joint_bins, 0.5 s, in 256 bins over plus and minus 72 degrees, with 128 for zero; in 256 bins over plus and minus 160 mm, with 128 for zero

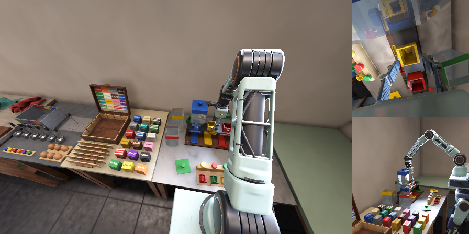R joints 0 46 -7 93 8 41 -102, 569 -48 175, 1 0 -100, 100 1 1, 75. Torso joints 436. Base. Camera -2 147 832, 67 10 -74, 15 -99 0

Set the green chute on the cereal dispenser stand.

130 124 129 122 128 139 128 65 128 128 128 128
